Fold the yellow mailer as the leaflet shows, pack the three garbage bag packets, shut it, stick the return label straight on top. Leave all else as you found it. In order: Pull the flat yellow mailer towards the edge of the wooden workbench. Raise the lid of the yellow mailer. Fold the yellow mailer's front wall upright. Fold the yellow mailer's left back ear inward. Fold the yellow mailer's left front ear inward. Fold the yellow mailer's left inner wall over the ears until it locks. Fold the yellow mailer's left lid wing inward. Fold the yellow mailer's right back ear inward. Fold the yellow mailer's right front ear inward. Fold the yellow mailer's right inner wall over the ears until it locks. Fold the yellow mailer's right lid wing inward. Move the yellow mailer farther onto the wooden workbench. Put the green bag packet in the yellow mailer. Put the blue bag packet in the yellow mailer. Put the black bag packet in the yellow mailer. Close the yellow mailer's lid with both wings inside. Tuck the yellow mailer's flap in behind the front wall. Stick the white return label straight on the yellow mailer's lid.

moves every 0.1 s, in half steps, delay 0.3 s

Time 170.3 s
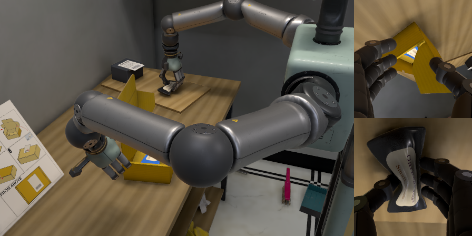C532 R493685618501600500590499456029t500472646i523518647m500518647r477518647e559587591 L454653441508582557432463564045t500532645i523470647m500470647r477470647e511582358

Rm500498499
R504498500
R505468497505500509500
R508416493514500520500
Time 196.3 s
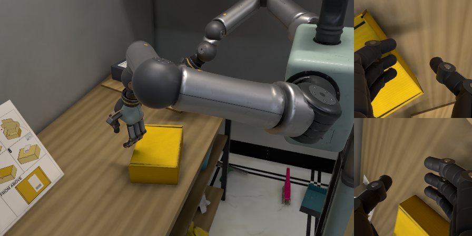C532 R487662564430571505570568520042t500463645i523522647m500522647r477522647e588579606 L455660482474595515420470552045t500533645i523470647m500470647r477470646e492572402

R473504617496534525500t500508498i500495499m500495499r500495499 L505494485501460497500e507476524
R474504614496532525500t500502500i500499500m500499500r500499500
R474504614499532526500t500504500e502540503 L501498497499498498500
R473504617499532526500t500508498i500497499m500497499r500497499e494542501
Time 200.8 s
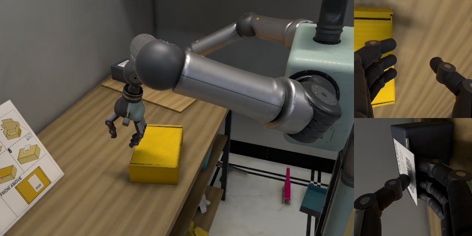C532 R451673645423535553528594480002t500488645i523509646m500507647r477506646e575609603 L456658477474597502404474509045t500533645i523470647m500470647r477470646e494566408

Ri500501500m500498499
Rt500502499i500499500m500496499r500498499
Ri500499500
Rm500497499
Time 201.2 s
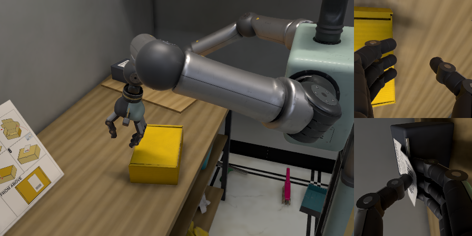C532 R451673645423535553528594480000t500490645i523506646m500506647r477504647e575609603 L456658477474597502404474509045t500533645i523470647m500470647r477470646e494566408

hold
hold
hold
R502496499
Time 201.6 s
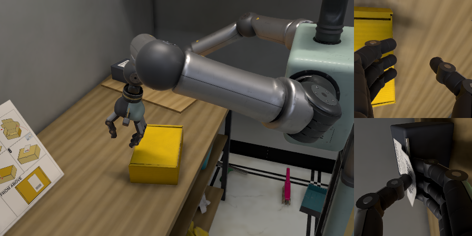C532 R451673645423535553528594480000t500490645i523505646m500505647r477503646e575609603 L456658477474597502404474509045t500533645i523470647m500470647r477470646e494566408

R504496500
hold
hold
R507476496
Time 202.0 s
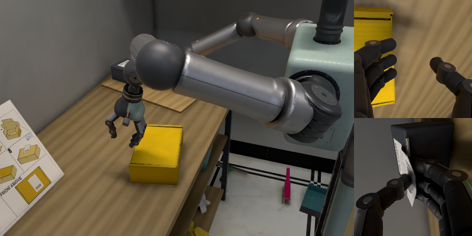C532 R451673645423535553528594480000t500490645i523505646m500505647r477503646e575609603 L456658477474597502404474509045t500533645i523470647m500470647r477470646e494566408

R510454494
R517446490
R520444486e523470512
R519446485e523470512
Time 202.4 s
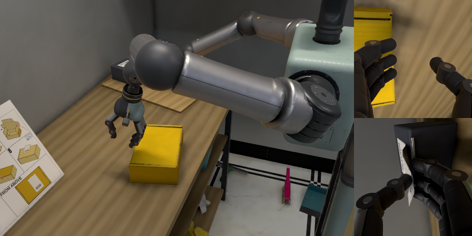C532 R452671645423535553529594480000t500490645i523505646m500505647r477503646e576608603 L456658477474597502404474509045t500533645i523470647m500470647r477470646e494566408

R517454486e520476511
R510472490
hold
R501496497
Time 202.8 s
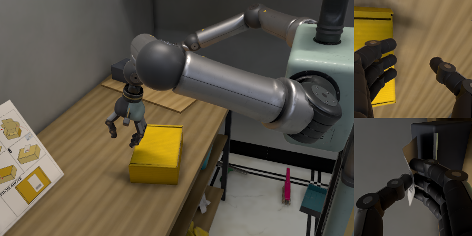C532 R456659642423534553528594480000t500490645i523505646m500505647r477503646e583601607 L457658477474597502404474509045t500533645i523470647m500470647r477470646e494566408

hold
R504496491501498502500
R513498454500494500500
R523498415499492498500
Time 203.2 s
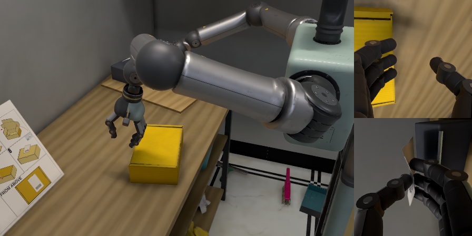C532 R456657642423535553528594480000t500490645i523505646m500505647r477503646e585599607 L456658477474597502404474509045t500533645i523470647m500470647r477470646e494566408

R527496399499490498500
R526498397502490499500
R526498397502490499500e505494501
R525500395499490498500
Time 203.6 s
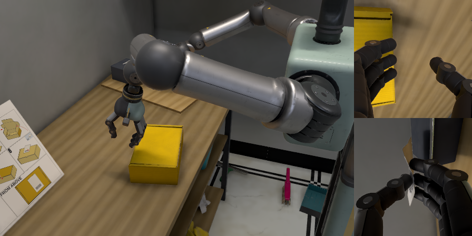C532 R460657630421535549530594481000t500490645i523505646m500505647r477503646e588599609 L456658477474597502404474509045t500533645i523470647m500470647r477470646e494566408

R526498397499490498500
R526500397499488498500
R526498397499488498500
R526498397499490498500e483498494
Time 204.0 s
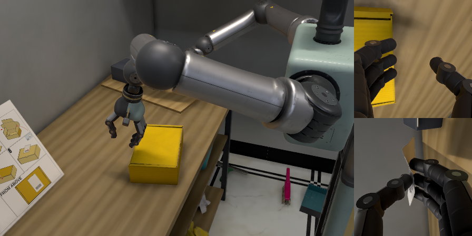C532 R465657607417536543532593484000t500490645i523505646m500505647r477503646e591598610 L456658477474597502404474509045t500533645i523470647m500470647r477470646e494566408

R526498397499490498500e475496493
R525498395499490498500
R526500397499490498500
R526500397500490500500
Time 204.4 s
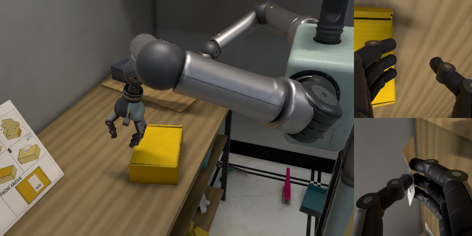C532 R471657585415538536535593486000t500490645i523505646m500505647r477503646e590598609 L457658477474597502404474509045t500533645i523470647m500470647r477470646e494566408

R527498399502490499500
R526500397501488497500
R526500397499488498500
R526500397499490498500
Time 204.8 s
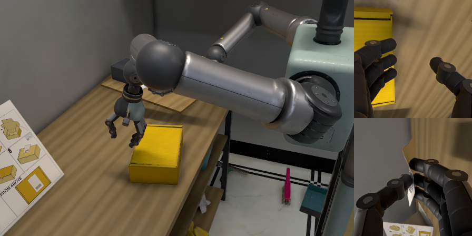C532 R477657562413538530536592488000t500490645i523505646m500505647r477503646e584599607 L456658477474597502404474509045t500533645i523470647m500470647r477470646e494566408

R528500396499490498500
R527500399499490498500
R527496399499490498500
R526496397499490498500
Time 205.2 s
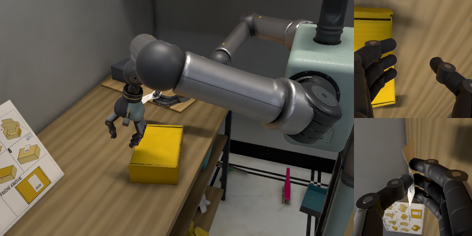C532 R482658542411540523539592491000t500490645i523505646m500505647r477503646e576608603 L456658477474597502404474509045t500533645i523470647m500470647r477470646e494566408

R526498397500490500500
R526498397500490500500
R526498397500490500500
R526498404499490498500
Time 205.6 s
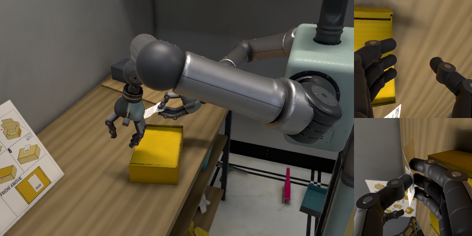C532 R488658518410542515541591493000t500490645i523505646m500505647r477503646e571633593 L456658477474597502404474509045t500533645i523470647m500470647r477470646e494566408

R517498442500492500500
hold
R503498501
hold
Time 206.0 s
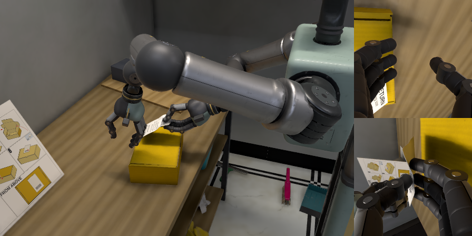C532 R493658496410543508542590496000t500490645i523505646m500505647r477503646e562643579 L456658477474597502404474508045t500533645i523470647m500470647r477470646e494566408

hold
hold
R502500499
hold
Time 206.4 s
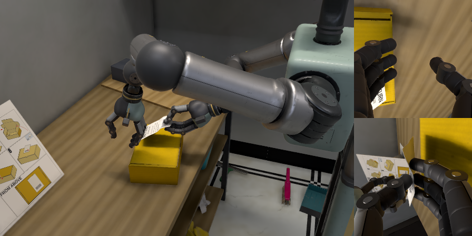C532 R493658496410542508542591497000t500490645i523505646m500505647r477503646e560643578 L456658477474597502404474509045t500533645i523470647m500470647r477470646e494566408

hold
R499514503
R495528503
R499534503
R509534499499500498500
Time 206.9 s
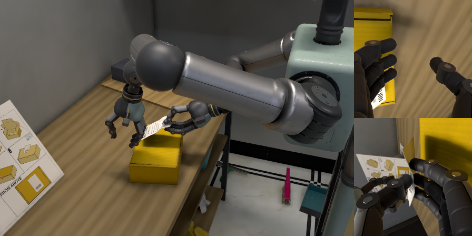C532 R493658496410542508542591497000t500490645i523505646m500505647r477503646e560643578 L456658477474597502404474509045t500533645i523470647m500470647r477470646e494566408

R516534500
R516530500
R509518499500502500500
hold
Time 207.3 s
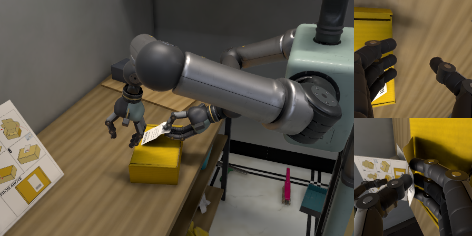C532 R493665496410542508542591496000t500490645i523505646m500505647r477503646e556636578 L456658477474597502404474508045t500533645i523470647m500470647r477470646e494566408

hold
hold
L516504537
L531510574
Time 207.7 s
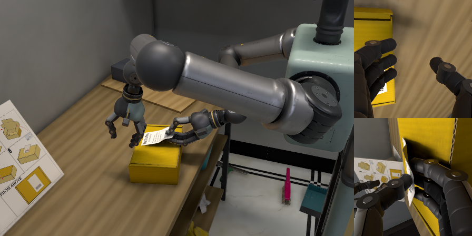C532 R495670496410542508542591496000t500490645i523505646m500505647r477503646e554633578 L456658477474597502404474509045t500533645i523470647m500470647r477470646e494566408

L538512591
L538518586
L535540565
L527560540e496532549
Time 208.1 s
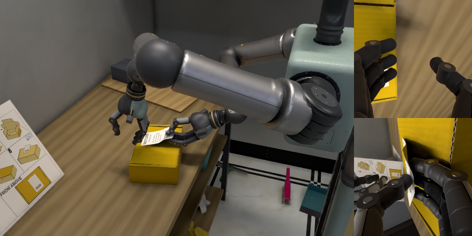C532 R495670496410542508542591496000t500490645i523505646m500505647r477503646e554634578 L458658482474597502404474508045t500533645i523470647m500470647r477470646e493567415

L515550519e495526528
L505530504e496518514
L503520498m500499500
L501522497
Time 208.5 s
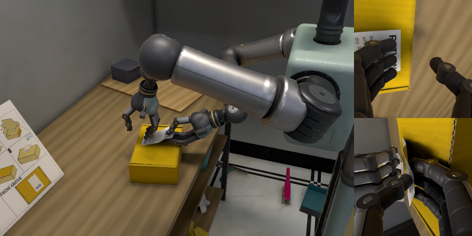C532 R495670497410542508542591496000t500490645i523505646m500505647r477503646e554634578 L466667499474597502404474508045t500533645i523470647m500470647r477470646e493571430

L499522498i500497501r500498501
Rt500502499m500497499 L498520497m500495502
Li500494502m500494502r500496502
Lm500493502r500495502
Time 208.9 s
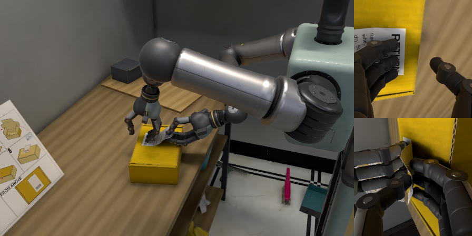C532 R495669496410542508542591496000t500490645i523505646m500506648r477503646e554633577 L467671500474597502404474508042t500533645i523473645m500473645r477472645e493573432

Rm500498499 Li500493503m500492502r500494503
R502496499t500501500m500499500 L498518497i500492503m500491503
Rt500499500m500501500 L498516497i500492503m500491503r500493503
R500494500i500501500r500501500 Li500491503m500490502r500493503
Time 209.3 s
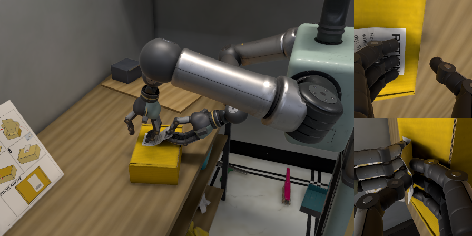C532 R495669496410542508542591496000t500490645i523505646m500506648r477503646e554633578 L467671500475597502404475509041t500533645i523473645m500473645r477473645e492574432

R500494500t500498500i500502500m500501499r500502500 Lm500490502r500493503
R502496499t500498500i500502500m500501499 Li500491502
Rt500496500i500504500m500503499r500504500 Li500491502r500493502
Rt500493500i500507500m500507498r500509500 Lm500490502r500493502
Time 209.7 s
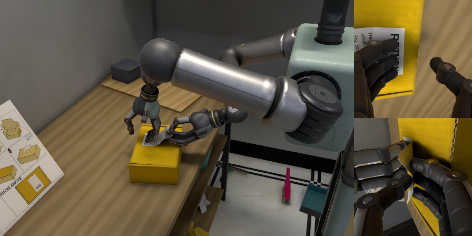C532 R495669496410542508542591496000t500490645i523505646m500507648r477503646e554634578 L467670500475597502404475509043t500533645i523471646m500472646r477471646e493573432

Rt500494500i500507500m500508498r500510500 Li500491502
Rt500497501m500506498r500508501 Li500491502r500493502
Rt500499500m500504498 Li500491502r500493502
R504500500 L502520496
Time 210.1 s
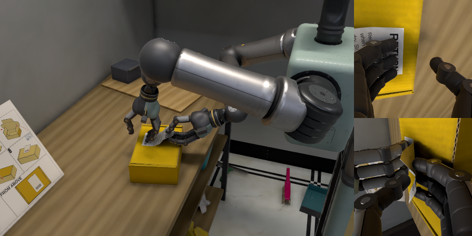C532 R495669496410542508542591496008t500486645i523509646m500512648r477507646e555634578 L466670500475597503404475509044t500533645i523471646m500471646r477470647e493573432

Li500490502r500493502
Lm500490502
hold
hold
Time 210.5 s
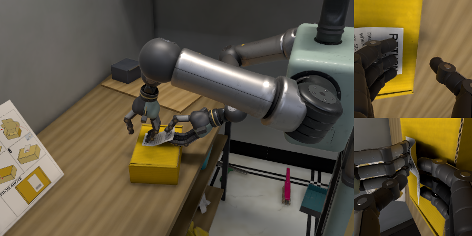C532 R495668496410542508542591496015t500483645i523514646m500516646r477515647e555634578 L466670500475597503404475509045t500533645i523470647m500470647r477470647e493573432

R512502500m500502500 Lm500490501
R520502498m500502501 Lr500493501
R524500498
R521500500m500503502 Li500490502
